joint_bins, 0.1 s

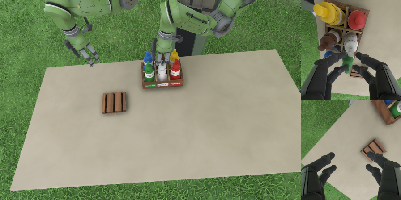R joints 15 -10 85 39 115 153 21, 498 -310 994, -2 0 -100, 18 98 0, 79, tips 19 -47 146, 18 47 147, -18 47 146, -18 -47 146. L joints -36 -32 55 103 118 153 15, 337 -5 953, 13 -15 -98, 75 66 0, 22, tips 19 19 146, 18 -19 146, -18 -15 146, -18 14 146. Torso joints 746. Base. Camera 841 251 1595, -40 -26 -88, -46 88 -5

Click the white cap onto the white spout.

128 128 128 128 128 128 128 161 128 128 128 128 128 128 128 128 128 128 128 128 128 126 134 126 125 132 125 24 128 128 128 128 128 128 128 127 127 128 130 127 128 128 128 128
